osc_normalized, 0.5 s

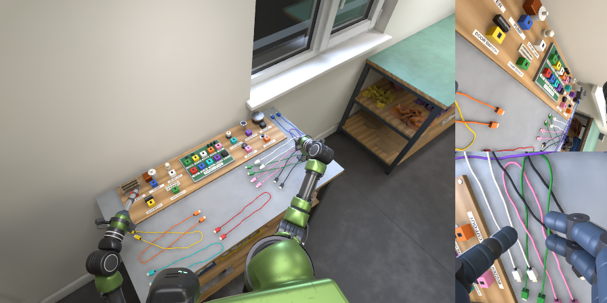R 565 -702 932, 35 -15 -93, -93 7 -36, 24, tips 0 -21 146, 12 20 147, -12 20 147. L 563 67 1027, 69 -37 -62, 44 -46 77, 126, tips 0 75 145, 12 -74 147, -12 -74 147. Base. Camera -21 -65 1995, 55 -25 -79, -43 -90 -2

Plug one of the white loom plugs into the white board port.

[0.109, -0.055, -0.055, 0.141, 0.408, 0.168, 0.63, 0.000, 0.000, 0.000, 0.000, 0.000, 0.000, 0.000, 0.000, 0.000, 0.000, 0.000, 0.000, 0.000, 0.000, 0.000, -1.00, 0.000, 0.000, 0.000, 0.000, 0.000, 0.000, 0.000, 0.000, 0.000, 0.000, 0.000, 0.000]
